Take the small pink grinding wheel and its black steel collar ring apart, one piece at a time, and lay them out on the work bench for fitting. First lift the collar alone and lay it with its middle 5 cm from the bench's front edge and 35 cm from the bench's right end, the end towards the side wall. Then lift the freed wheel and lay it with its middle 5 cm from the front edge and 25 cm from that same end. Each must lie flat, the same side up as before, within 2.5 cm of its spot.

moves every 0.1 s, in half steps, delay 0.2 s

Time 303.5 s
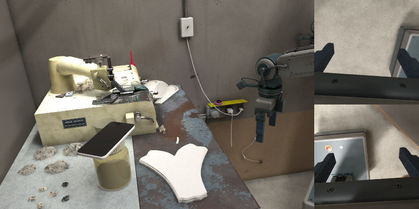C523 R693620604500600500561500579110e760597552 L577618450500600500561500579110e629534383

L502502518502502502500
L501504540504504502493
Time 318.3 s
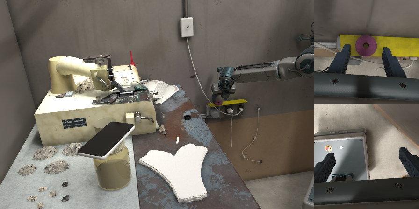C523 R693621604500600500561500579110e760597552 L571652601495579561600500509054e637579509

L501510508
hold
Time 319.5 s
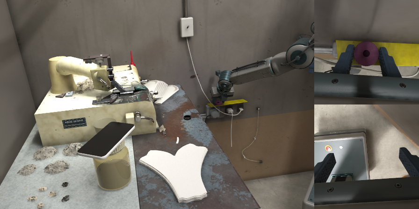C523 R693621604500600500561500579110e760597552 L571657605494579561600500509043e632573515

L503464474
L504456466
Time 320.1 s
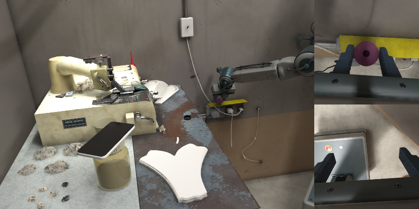C523 R693621604500600500561500579110e760597552 L571651600494579561600500509043e638580509

hold
hold
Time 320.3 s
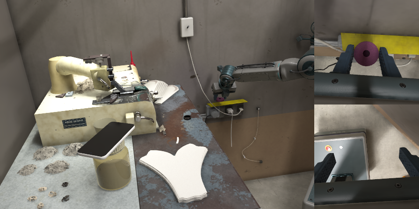C523 R693621604500600500561500579110e760597552 L571648599494579561600500509043e640581507

L498482486502500500504
L496466469
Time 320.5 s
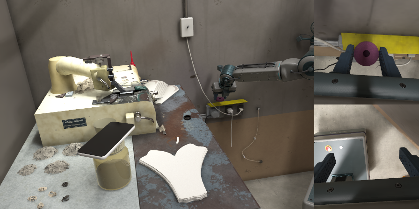C523 R693621604500600500561500579110e760597552 L571648599495579561600500509043e640581507

L491442444
L487422428500498500500
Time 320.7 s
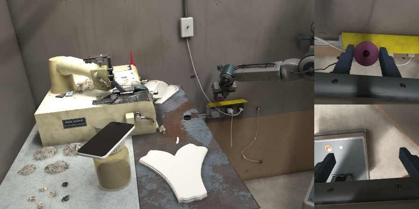C523 R693621604500600500561500579110e760597552 L571647598494579561600500509043e640582506

L482408413500494500500
L479402409500490500500
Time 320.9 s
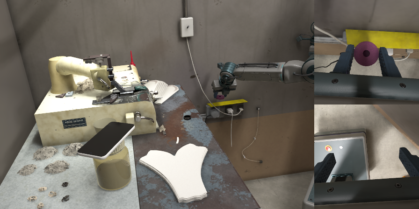C523 R693621604500600500561500579110e760597552 L570642593494579562600500509043e642584503

L476402404500486500500
L472404402500484500500
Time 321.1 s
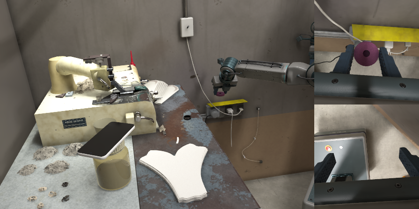C523 R693621604500600500561500579110e760597552 L569634585493579561599500511043e643587497

L466408399500482500500
L460412396500482500500
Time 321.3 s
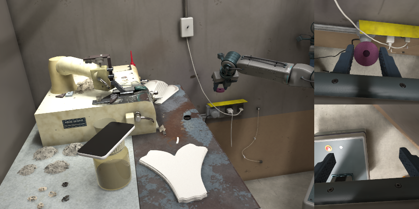C523 R693621604500600500561500579110e760597552 L566626577490579561599500516043e644589490

L454418396500480500500
L449424393500478500500
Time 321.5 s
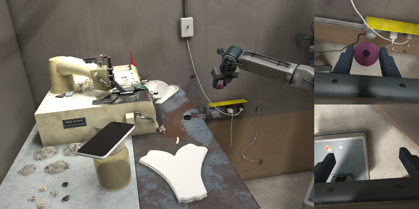C523 R693621604500600500561500579110e760597552 L563618568487579560598500521043e642590483

L443432392500478500500
L437438389500478500500
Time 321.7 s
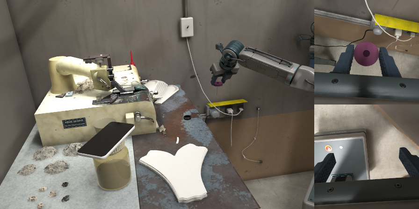C523 R693621604500600500561500579110e760597552 L559611559483579559596500527043e639590476

L431448391500478500500
L425456390500476500500
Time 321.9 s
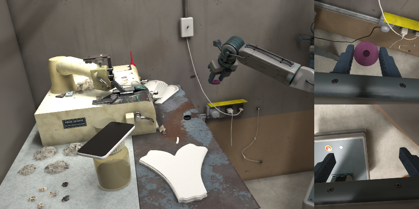C523 R693621604500600500561500579110e760597552 L554606550479579558594500533043e635589467

L419464391500478500500
L417470391500478500500
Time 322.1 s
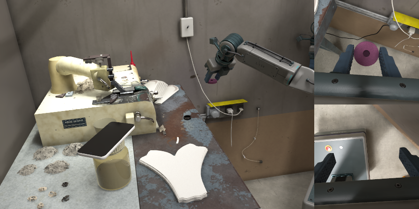C523 R693620604500600500561500579110e760597552 L548601540476579556592500539043e630586458

L413478392502480500500
L410484394500480502500
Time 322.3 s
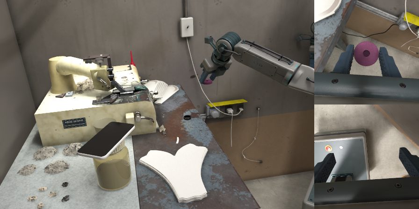C523 R693620604500600500561500579110e760597552 L541599531472579555589500546043e626583450

L406494396500482502500
L406504400500482502500
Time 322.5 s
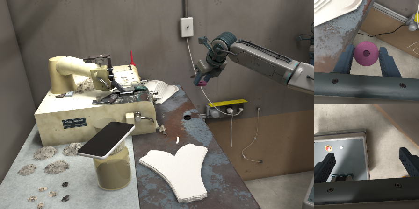C523 R693620604500600500561500579110e760597552 L533597522469579553586499551043e621578442

L414528411500486500500
L428550427500488500500
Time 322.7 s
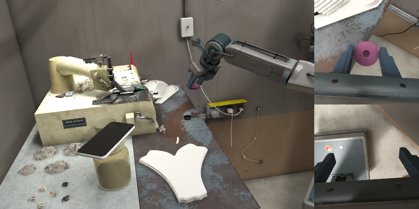C523 R693620604500600500561500579110e760597552 L525597513466579552583500555043e618574436

L456560452
L479558475
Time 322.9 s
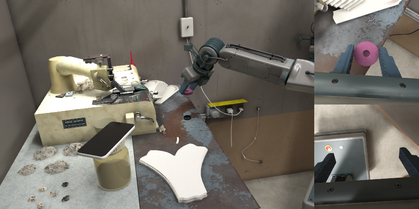C523 R693620604500600500561500579110e760597552 L518600505464579550581499559043e615570432

L495544491
L502528498500500502520
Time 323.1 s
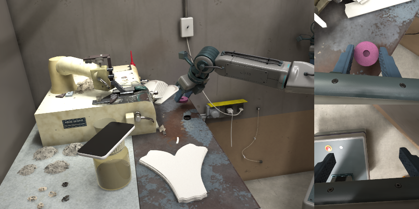C523 R693620604500600500561500579110e760597552 L513605501463579550580499560043e614569432

L502514500
hold
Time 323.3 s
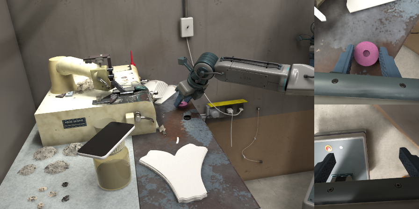C523 R693620604500600500561500579110e760597552 L513610500463579549580499561043e615570433

hold
hold
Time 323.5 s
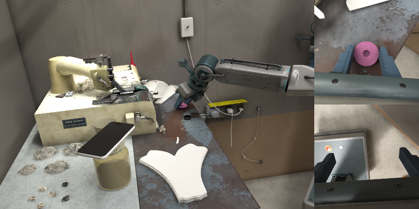C523 R693620604500600500561500579110e760597552 L513611500462578550580500560046e615571433

hold
hold
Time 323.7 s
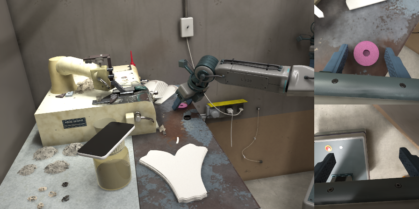C523 R693620604500600500561500579110e760597552 L513611500463578550580500560063e615571434

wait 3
L504494502
hold
L504494502
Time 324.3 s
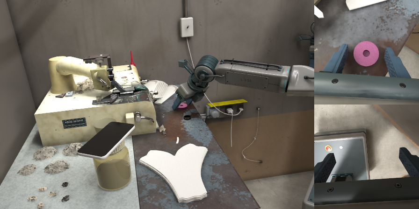C523 R693620604500600500561500579110e760597552 L513611500463578550580500560063e615571434

hold
hold
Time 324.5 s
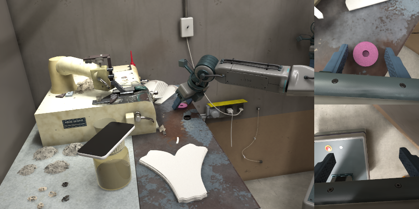C523 R693620604500600500561500579110e760597552 L513611501463578550580500560063e615571434

L504482500
L504464500500500500513
L510440501
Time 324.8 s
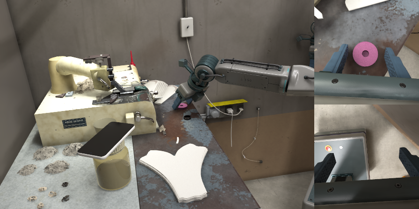C523 R693620604500600500561500579110e760597552 L513611501463578550580500560063e615571434

L518420502500500500532
L538410505
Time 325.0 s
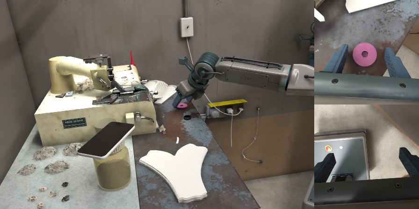C523 R693620604500600500561500579110e760597552 L513608501463578550580500560063e615570433

L558410507500500500540
L571424509500500500532
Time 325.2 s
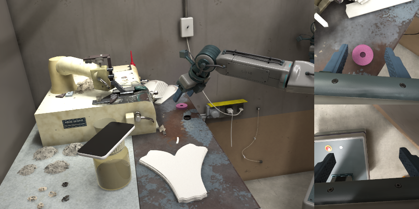C523 R693620604500600500561500579110e760597552 L515601501463578549580500561064e614569431

L575438509500500500514
L564454508
